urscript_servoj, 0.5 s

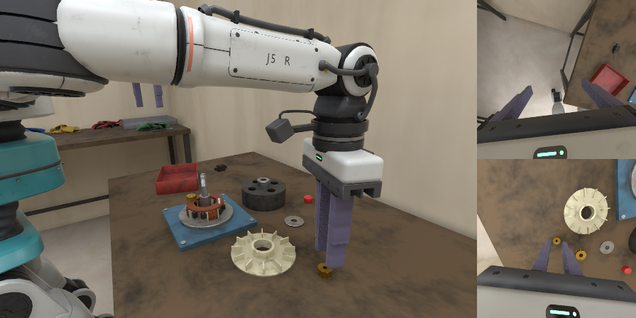R joints 69 97 -78 70 95 -83 -161, 293 -702 43, 0 0 -100, 71 70 0, 28. L joints 125 16 -113 75 125 -88 52, 500 80 240, 0 0 -100, 0 -100 0, 128. Torso joints 343. Base. Camera -35 -801 292, 74 61 -29, 63 -78 -5
servoj([1.2069, 1.6890, -1.3575, 1.2252, 1.6639, -1.4485, -2.8184]) # right
rq_move(200) # right
servoj([2.1822, 0.2739, -1.9679, 1.3135, 2.1886, -1.5428, 0.9113]) # left
rq_move(0) # left
set_torso([0.343])
set_base([0.000, 0.000, 0.0000])

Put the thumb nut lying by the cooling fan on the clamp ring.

servoj([1.1604, 1.6691, -1.4231, 1.2066, 1.7055, -1.3436, -2.8280]) # right
servoj([2.1763, 0.2774, -1.9755, 1.3282, 2.1843, -1.5260, 0.9163]) # left
set_torso([0.349])
set_base([0.000, 0.000, 0.0001])
